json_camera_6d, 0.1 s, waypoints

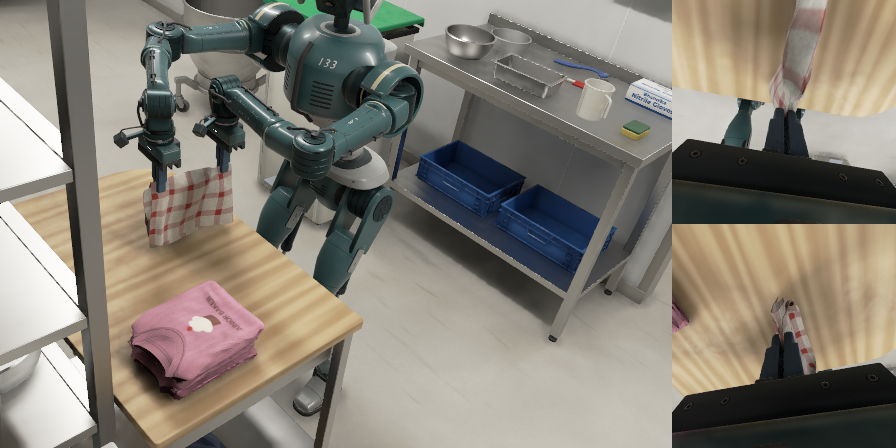R -409 -89 1585, -14 81 57, -65 -51 56, 3. L -281 -143 1693, -14 80 59, -66 -52 55, 3. Base. Camera 1892, 14 -80 -58
{"right": {"position": [-0.409, -0.089, 1.585], "rotation": [-0.745, 0.293, -0.599, -0.652, -0.512, 0.560], "gripper": 0.003}, "left": {"position": [-0.281, -0.143, 1.693], "rotation": [-0.742, 0.310, -0.594, -0.656, -0.518, 0.550], "gripper": 0.003}, "base": [0.000, 0.000, 0.000]}

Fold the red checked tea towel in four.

{"right": {"position": [-0.409, -0.105, 1.575], "rotation": [-0.797, 0.250, -0.550, -0.587, -0.535, 0.607], "gripper": 0.000}, "left": {"position": [-0.273, -0.152, 1.674], "rotation": [-0.795, 0.266, -0.544, -0.591, -0.541, 0.598], "gripper": 0.001}, "base": [0.000, 0.000, 0.000]}
